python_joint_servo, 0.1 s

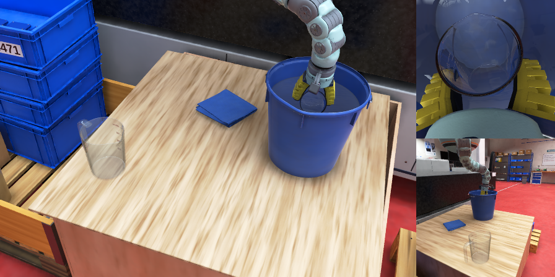R joints -89 1 -26 15 -49 -27 57, 16 192 769, -6 -14 -99, 82 -57 3, 60. Torso joints 708. Camera 668 974 1444, -30 -70 -65, -93 38 2
arm.servo_j([-1.557, 0.025, -0.462, 0.259, -0.849, -0.476, 1.003])
arm.gripper.move(0.060)
torso.move(0.708)

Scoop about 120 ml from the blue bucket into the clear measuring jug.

arm.servo_j([-1.521, 0.031, -0.443, 0.235, -0.822, -0.454, 1.027])
arm.gripper.move(0.051)
